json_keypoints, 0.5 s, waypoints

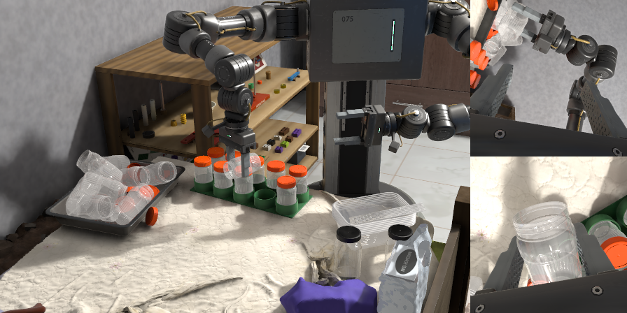R 483 -394 171, 3 0 -100, -76 -65 -2, 53. L 435 -111 268, 18 -98 0, 19 4 98, 76. Base. Camera 1943 -281 923, -90 -7 -44, -6 100 -5
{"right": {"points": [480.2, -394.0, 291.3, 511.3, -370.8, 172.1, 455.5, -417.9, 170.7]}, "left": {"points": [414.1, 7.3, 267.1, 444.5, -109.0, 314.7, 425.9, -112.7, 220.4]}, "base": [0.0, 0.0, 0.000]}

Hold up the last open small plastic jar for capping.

{"right": {"points": [464.4, -273.8, 379.9, 494.8, -266.3, 259.8, 433.1, -280.2, 260.0]}, "left": {"points": [423.2, -41.0, 266.8, 453.7, -157.3, 314.4, 435.0, -161.0, 220.0]}}
